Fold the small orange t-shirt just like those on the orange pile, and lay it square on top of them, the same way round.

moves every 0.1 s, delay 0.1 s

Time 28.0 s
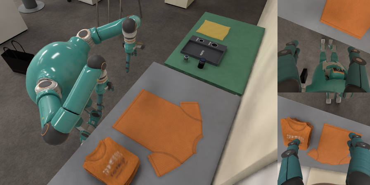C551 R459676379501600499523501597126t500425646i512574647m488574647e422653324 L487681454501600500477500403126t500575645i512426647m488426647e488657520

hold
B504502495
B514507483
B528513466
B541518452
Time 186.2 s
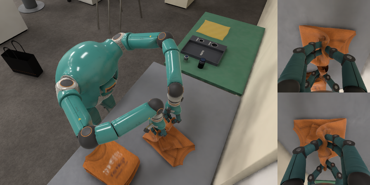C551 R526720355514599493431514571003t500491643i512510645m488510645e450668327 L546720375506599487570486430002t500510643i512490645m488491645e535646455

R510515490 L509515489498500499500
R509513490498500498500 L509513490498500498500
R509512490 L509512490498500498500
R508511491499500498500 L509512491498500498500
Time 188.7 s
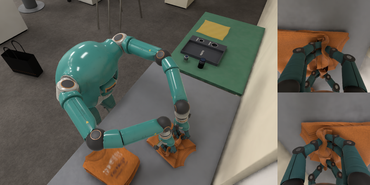C551 R539739340521597486433525570005t500489644i512511645m488511645e455679329 L560738360513597479568475431005t500511644i512489645m488490645e532664442

R503500498499500499500t500489502 L502500497t500510502i500491502
R503501498t500490501i500509501m500509501 L503500498499500499500t500510501i500490501m500490501
R503501497t500496500i500504500m500504500 L503500498t500504500i500496500m500496500
R503500497499500499500t500495500i500505500m500505500 L503500497499500499500t500505500i500494500m500493500
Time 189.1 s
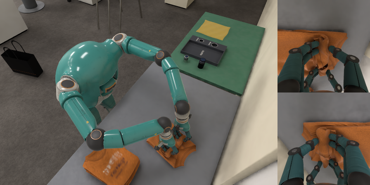C551 R540739339522596485433526570029t500476646i512522647m488522647e455679329 L561738359515596477568473431028t500523646i512479647m488479647e532665442

R503500497 L502500496i500497500m500494500
R503500496499500499500t500496500i500505500m500505500 L503500496499499498500t500505500i500495500m500491500
R504499496499500499500 L504500496t500503500i500496500
R505499495498500498500 L505499496498500498500m500494500
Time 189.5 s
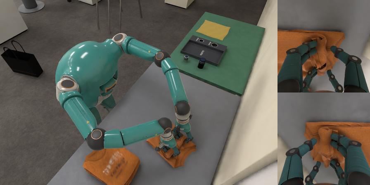C551 R542739338523596483434528569037t500472646i512526647m488526647e456679330 L562738357517596476568471432038t500528646i512474647m488472647e531666441

R505499495498500498500 L505499495
R505499495498500498500 L505499495498500498500m500498500
R505498495498500498500 L505499494498500498500m500500499
R505498495498500498500 L505498495498500498500m500501500
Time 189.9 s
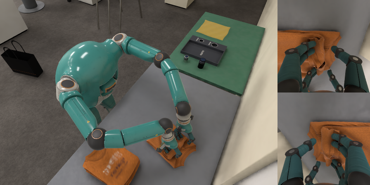C551 R544738335526595481435532569040t500471646i512528647m488528647e456679330 L564738355519595474567468433042t500529646i512472647m488468647e531667440

R504497496 L504497496498500499500m500502500
R503496496499501499500e501494501 L504495497498500499500m500503501
R503493497499501499500 L503493497499500498500m500503500
R502491498498500499500 L502491497499500498500
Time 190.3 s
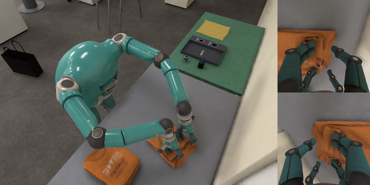C551 R546736334527594479436534568040t500471646i512528647m488528647e457678330 L566736353520594471566465434041t500529646i512472647m488470647e531667440

R502489498 L502489498499500499500m500502500
R502486498499500498500 L502486499499500499500m500501500
R501486499499500498500 L502486499499500499500
R500491499 L500491499
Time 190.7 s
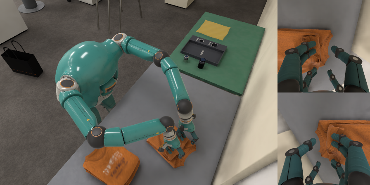C551 R547732333529593477436536568040t500471646i512528647m488528647e457676330 L567731353522593470565463434040t500529646i512472647m488472647e530664440

hold
hold
hold
R497500504501500501500t500494500i500506500m500506500 L497500503t500506500i500494500m500494500
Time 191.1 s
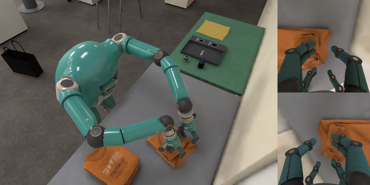C551 R547730333530593477436537567040t500471646i512528647m488528647e456675330 L567729352523593470565463434040t500529646i512472647m488472647e530663440

R494500507 L494500506501499501500
R492500509502499502500 L492500509502499502500e502490506
R492500510502499502500 L491500510502499503500e502489507
R491500511502499503500 L490500511502499503500
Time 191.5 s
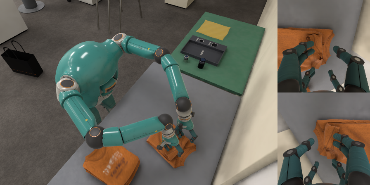C551 R544730336528594479435534568051t500466645i512533647m488533647e455675330 L564729355521594472567465434051t500534646i512466647m488467647e531660442

R490499511503499503500 L490499512503500503500
R489501512503498503500 L488502513504500503500
R489500512503498503500 L488500512503499503500
R489501512503499503500 L489501512503499503500
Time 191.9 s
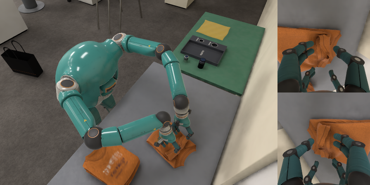C551 R540730341525595483432530567051t500465645i512534647m488534647e454674329 L559729360518595475568470433052t500535646i512466647m488466647e532657445

R490503512503499503500 L489503513503499503500
R491506512502499502500 L490506512502499503500
R492509511502499502500 L491508511502499502500
R492510509502500502500 L492510510502500502500
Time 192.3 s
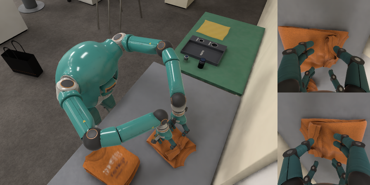C551 R536731345522597486431525567051t500465645i512534647m488534647e453675328 L555731365514597478570475434052t500535646i512466647m488466647e534654448

R493510508502500502500 L493510509502500502500
R494509507502499502500 L495509507
R496508505 L495508505501499501500
R498505503 L497505503501500501500
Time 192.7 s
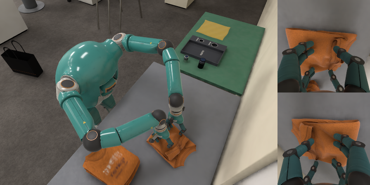C551 R533736349519598489429521567051t500465645i512534647m488534647e452677327 L552735369512597481571478434052t500535646i512466647m488466647e535654450

hold
hold
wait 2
R500502500 L500502500
R500503500 L500503500
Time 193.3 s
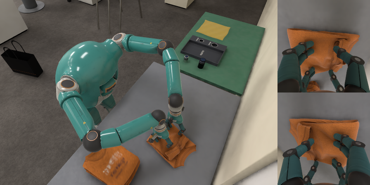C551 R532736350519598489429521567051t500465645i512534647m488534647e452678327 L551736370511598482571479433052t500535646i512466647m488466647e535654450

R500505500500500501500 L500505500
R500505500 L500505500
R500506500e500499500 L500505500
R500504499 L500504500
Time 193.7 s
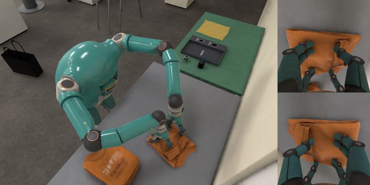C551 R532738350518598490429520567051t500465645i512534647m488534647e453678327 L551738370511598482571479433052t500535646i512466647m488466647e535655450

R500502499
hold
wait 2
L500501500
R500501500
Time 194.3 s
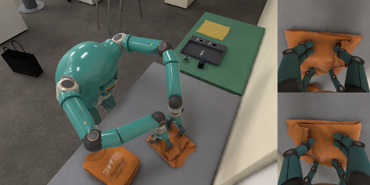C551 R532739349518598489429520567052t500465645i512534647m488534647e453678327 L551739370511598482571479433052t500535646i512466647m488466647e535656450

L500502500
R500501500 L500502500
R500502500 L500502500
L501502499
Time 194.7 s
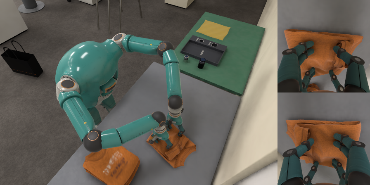C551 R532740349518598489429520567052t500465645i512534647m488534647e453678327 L551740370511598482571479433052t500535646i512466647m488466647e535656449

L501503499
R501501500
R501502500 L500502500
L500502500
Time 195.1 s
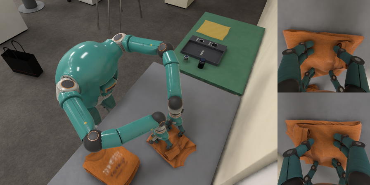C551 R532740350518598489429520567052t500465645i512534647m488534647e453679327 L551740369511598482571479433052t500535646i512466647m488466647e535657449

L500502500
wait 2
R500501500
L501502499
R500502499 Li500500499
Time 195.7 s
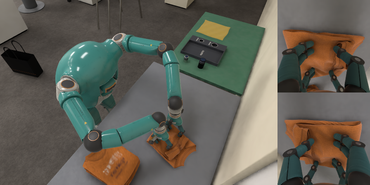C551 R532741350518598490429520567052t500465645i512534647m488534647e453679328 L551741369511598482571479433052t500535646i512466647m488466647e535657449

R501502499 L500502500
L500502500
Rm500500499
R499501501 L500502501500499500500i500500501
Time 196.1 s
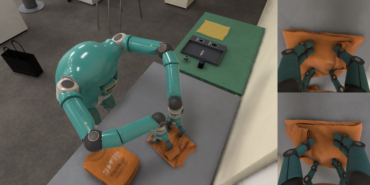C551 R533741349518598490429520567052t500465645i512534647m488534647e453679328 L551741369511598482571479433051t500535646i512466646m488466646e535658449

R498501504 L498502503
R497502506500499500500 L497502506500499500500
R497502507i500501500 L495503508500499500500i500498501
R496501508500498500500m500501501 L495503510500498500500
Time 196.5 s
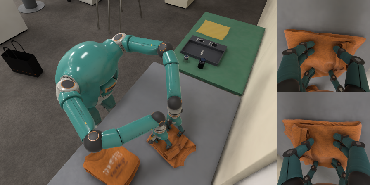C551 R532741351518598490429520567051t500465645i512533647m488533646e453679327 L551742370511598482572479434050t500535646i512468646m488467646e536657450

R496502509500498500500 L494503511500498500500i500496501m500498501
R495502509500498500500i500502500m500502501 L493503512500498500500
R495502510500498500500 L492504512500498500500i500495501m500497501
R494503511500498500500i500503500 L492505513500498500500i500494501
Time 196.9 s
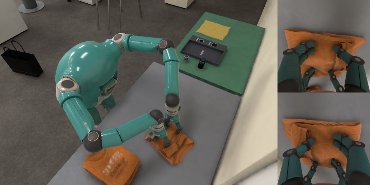C551 R530742354519598490427520565050t500465645i512533646m488533646e453679327 L548742374512598482574479436049t500535646i512469646m488468646e537654453

R494503511500498500500m500503501 L492505514501497500500m500496501
R494503512500497500500i500503501 L492505514501497500500i500493502
R494503512500497500500m500504501 L492505515i500492502m500495501
R494503512 L492505515500498500500i500491502
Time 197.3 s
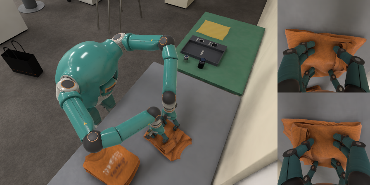C551 R528742359519598491425521562051t500465645i512533646m488532646e452680327 L545742379513598483577479439049t500535646i512469646m488468646e537650456

R494504511500498500500i500504501 L492506514500497499500m500494501
R494504511500497500500m500505501 L492506514i500490502
R494504510 L493506514501498500500
R495504509500498501500i500505501 L494506513i500489502m500494501
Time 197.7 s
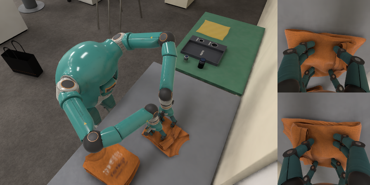C551 R526742363520598491423521560050t500465645i512533646m488532646e452680327 L542742384514598483578479441050t500535646i512469646m488468647e537647459

R495504509500498501500 L494506512500498500500m500494501
R495503508500498500500m500506501 L494506510500498500500i500489501m500493501
R496503507 L495505509i500488501
R497504505500499500500i500505501m500506501 L497505508501499500500
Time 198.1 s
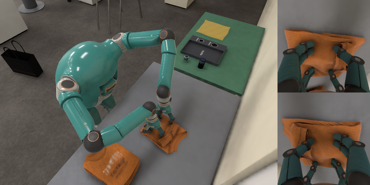C551 R523742367519598492421520558051t500465645i512533646m488533646e452680327 L539742389514598483580479443050t500535646i512468646m488467647e537644461

Ri500505501 L498506505i500489501
Rm500506501 Lm500495500
Lm500496500
Ri500505501
R500503500 L500505502
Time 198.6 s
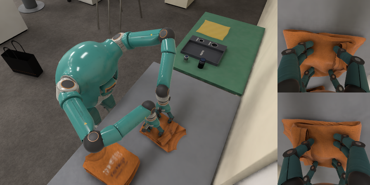C551 R523742369520598493420520557052t500465645i512534647m488534647e453680327 L538742391513598484581480444053t500535646i512465646m488464646e537644462

Ri500506501 L500504502i500491502m500497501
R500502500 Li500492502
Ri500505501 L499504502m500498501
L499503502i500493501m500499500
Li500493501
Rm500503500 Li500494501m500499500
Ri500503500 Lm500499500
Lm500500501 B498500500
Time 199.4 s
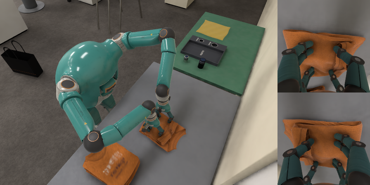C551 R523742369520598493420520557053t500465645i512536647m488536647e453680327 L538742391514598484581480444054t500535646i512464647m488464647e537643462

Ri500502500m500502500 Li500495501 B497500500
R499502500 Lm500501500 B495500500
B494500500
Rm500502501 B493500500
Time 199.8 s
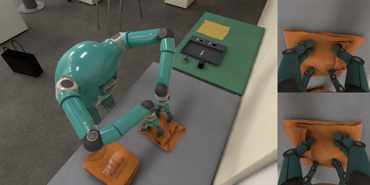C551 R521742370520598493420520557053t500465645i512535647m488535646e452680328 L537742392514598484581480444052t500535646i512465647m488466647e536643463

Ri500502501 Li500495500 B492500500
B491500500
B491500500
B490500500
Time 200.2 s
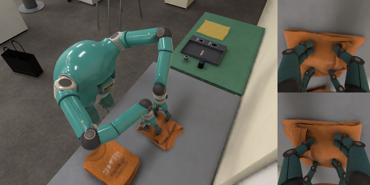C551 R518742372520598493420520557052t500465645i512534647m488534647e449680330 L534742394514598484581480444052t500535646i512466646m488466646e533643464

B490500500
Rm500502500 B489500500
B489500500
B490500500
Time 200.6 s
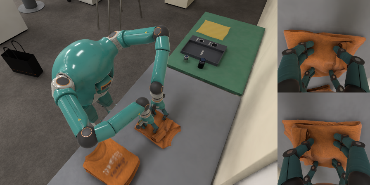C551 R515742374520598493420520557052t500465645i512534647m488534647e445680332 L530742396514598484581480444052t500535646i512466646m488466646e530643467

Li500494501 B490500500
B491500500
Ri500503500 B491500500
B492500500
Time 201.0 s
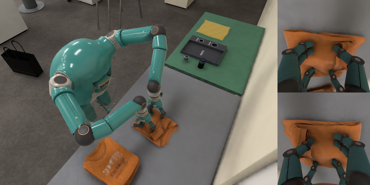C551 R511742376520598493420520557052t500465645i512534647m488534646e441680334 L527742398514598484580480444052t500535646i512466646m488466646e526643469

B493500500
Ri500503500 B495500500
B496500500
B497500500
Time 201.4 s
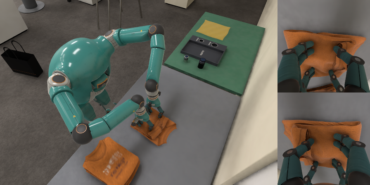C551 R509742378520598493420520557052t500465645i512534646m488534646e439680336 L524742400514598484581480444052t500535646i512466646m488466646e523643471

hold
Rm500503501 B499500500
B499500500
B497500500
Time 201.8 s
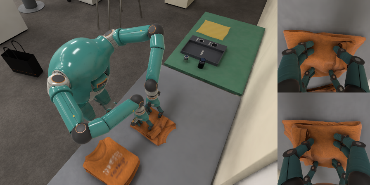C551 R508742378520598493420520557052t500465645i512534646m488534647e438680337 L524742400514598484581480444052t500535646i512466646m488466646e523643471

B496500500
Lm500498501 B495500500
Li500495502 B494500500
B493500500
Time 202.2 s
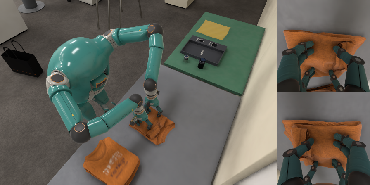C551 R507742379520598493420520557052t500465645i512534646m488534647e437680337 L522742401514598484581480444052t500535646i512466646m488466647e521643472

Ri500503501 B492500500
Li500494501 B491500500
B490500500
Ri500502501 B489500500
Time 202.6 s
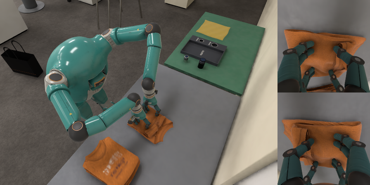C551 R504742381520598493420520557052t500465645i512534647m488534647e434680339 L519742403514598484580480444051t500535646i512467647m488466647e519643474

B489500501
B490500501
B490500500
Li500494500 B490500500
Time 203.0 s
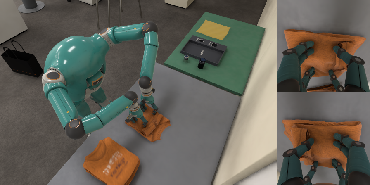C551 R500742384520598493420520557052t500465645i512534647m488534647e430680342 L516742406514598484581480444052t500535646i512466647m488466647e515643476

Li500493500m500499500 B490500500
B490500500
Ri500503500 B491500500
Rm500503500 Lm500498500 B492500500
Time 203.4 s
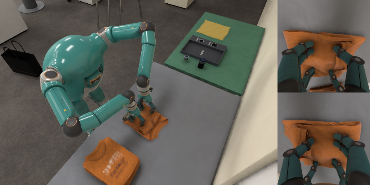C551 R496742386520598493420520557052t500465645i512534647m488534647e427680344 L512742408514598484581480444052t500535646i512465646m488466647e511643479

B493500500
Li500495501 B494500500
B496500500
Lm500499500 B497500500
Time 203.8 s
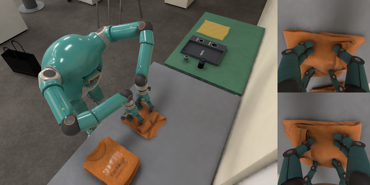C551 R494742388520598493420520557052t500465645i512534647m488534646e424680346 L509742410514598484581480444052t500535646i512465646m488466647e509643480

Rm500502500
hold
Li500495501 B499500500
B497500500
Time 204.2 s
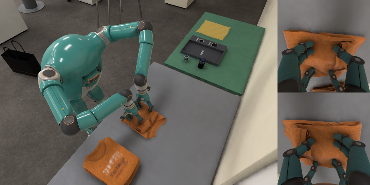C551 R493742388520598493420520557052t500465645i512534647m488534646e424680346 L509742410514598484581480444052t500535646i512466646m488466646e508643481

B496500500
Li500495501 B495500500
Rm500503501 B494500500
B493500500
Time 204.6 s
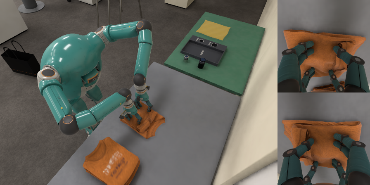C551 R492742389520598493420520557052t500465645i512534646m488534646e422680347 L508742411514598484581480444052t500535646i512466646m488466646e507643482

Ri500504501 B492500500
B491500500
B490500500
B489500500
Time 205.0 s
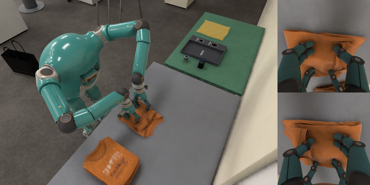C551 R489742391520598493420520557052t500465645i512534647m488534647e419680349 L505742413514598484581480444052t500535646i512466646m488466646e504643483

Rm500502501 B489500500
Ri500503500 B490500500
B490500500
B490500500
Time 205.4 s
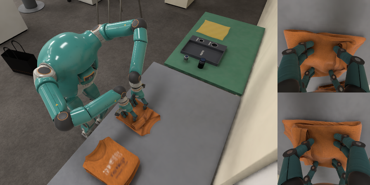C551 R485742393520598493420520557052t500465645i512535647m488534647e416680351 L501742415514598484581480444052t500535646i512466646m488466646e500643486

B490500500
Ri500503501 Lm500499501 B491500500
B492500500
Ri500502501 B493500500
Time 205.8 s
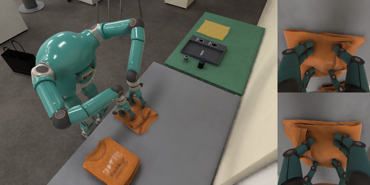C551 R482742396520598493420520557052t500465645i512535647m488534647e412680353 L497742418514598484581480444052t500535646i512466646m488466647e496643488

B494500500
Rm500503500 B495500500
Lm500498500 B496500500
hold
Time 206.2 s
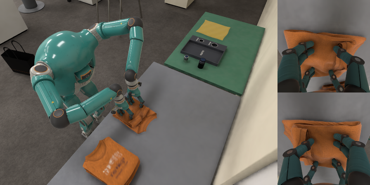C551 R480742397520598493420520557052t500465645i512534647m488534647e410680355 L495742419514598484581480444052t500535646i512466646m488466647e494643490

B498500500
Ri500503500 B489500500
B475500500
Li500493502 B465500500
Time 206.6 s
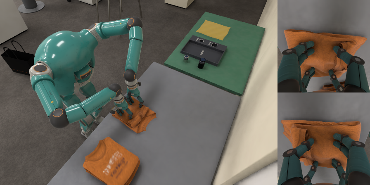C551 R478742398519598493420520557051t500465645i512533646m488533646e408680356 L493742420513598484581480444051t500535646i512467646m488467646e492643491

B465500500
B477500501
hold
L504505498500500500500
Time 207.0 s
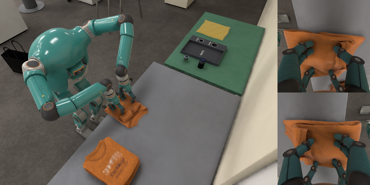C551 R466741406520598492420521556053t500465645i512535647m488535647e397680363 L481741428514598484581479445053t500535646i512465647m488465647e481643498

hold
Li500498500
Ri500500501m500499500 Li500499500m500501500
Ri500499501 Lt500497500i500501500m500502500
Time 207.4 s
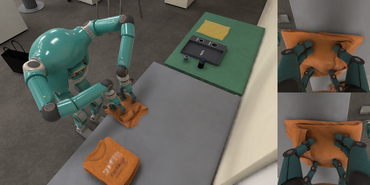C551 R467742405520598493420520557054t500465645i512536646m488536647e397680363 L482741427514598484581480445055t500535646i512462647m488464647e482643498

Lt500493499i500505499m500505499
Ri500499500m500499500 Li500506499m500506499
Ri500499500 Lt500495499
Ri500499500m500498501
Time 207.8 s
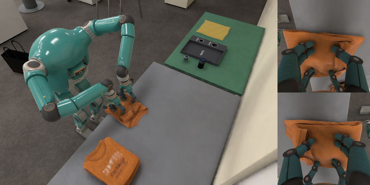C551 R467742405519598493420520557053t500465645i512536647m488536646e397680363 L483742427514598484581480445046t500530645i512466646m488467646e482643498

R500500500500500500500i500499500 L500500500500500500500i500502501m500502500
Li500501501
R501501499i500499500m500499500 Li500500501
Ri500499500 L501501499t500500501m500501501
R500501500 L500501500m500500501
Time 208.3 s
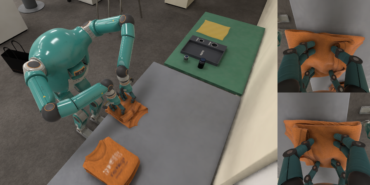C551 R467742405519598493420520557052t500465645i512534647m488534647e397680363 L482742427513598484581480445041t500528645i512469646m488470646e482643498

R499501501 L498501501
R498501501 L497501502m500501500
R498501501m500501500 L496501502
L497500502t500499500
